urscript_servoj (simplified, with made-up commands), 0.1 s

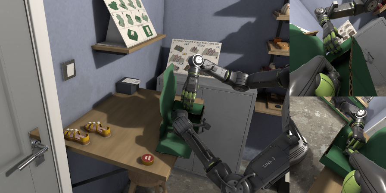R joints 60 29 -38 81 81 -103 -57, 511 -157 988, 1 -15 -99, -12 98 -15, 96, tips 15 -37 106, 21 130 107, 4 131 109, -13 130 105, -31 125 83. L joints 31 23 -32 96 77 -52 -42, 514 12 931, 20 -49 -85, -32 79 -53, 0, tips 21 -44 80, 17 -50 125, 6 -43 75, -10 -40 66, -22 -38 60. Torso joints 447. Base. Camera 239 960 1515, 41 -81 -41, -89 -46 1
right: servoj([1.0406, 0.4989, -0.6646, 1.4091, 1.4166, -1.7954, -0.9873])
right: rq_move(0)
right: set_thumb([0.015, -0.037, 0.106])
right: set_index([0.021, 0.130, 0.107])
right: set_middle([0.004, 0.131, 0.109])
right: set_ring([-0.013, 0.130, 0.105])
right: set_little([-0.031, 0.125, 0.083])
left: servoj([0.5481, 0.4060, -0.5612, 1.6670, 1.3495, -0.9163, -0.7289])
left: rq_move(255)
left: set_thumb([0.021, -0.044, 0.080])
left: set_index([0.017, -0.050, 0.125])
left: set_middle([0.006, -0.043, 0.075])
left: set_ring([-0.010, -0.040, 0.066])
left: set_little([-0.022, -0.038, 0.060])
set_torso([0.447])
set_base([0.000, 0.000, 0.0000])

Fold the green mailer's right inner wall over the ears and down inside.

right: servoj([1.1329, 0.5040, -0.8271, 1.4257, 1.3784, -1.7960, -0.9308])
right: set_thumb([0.015, -0.036, 0.106])
right: set_middle([0.005, 0.128, 0.110])
left: servoj([0.5360, 0.4043, -0.5768, 1.6311, 1.3323, -0.9205, -0.7485])
left: set_thumb([0.022, -0.044, 0.080])
left: set_index([0.022, -0.029, 0.116])
left: set_ring([-0.010, -0.039, 0.067])
left: set_little([-0.022, -0.039, 0.061])
set_torso([0.446])
set_base([0.000, 0.000, 0.0001])
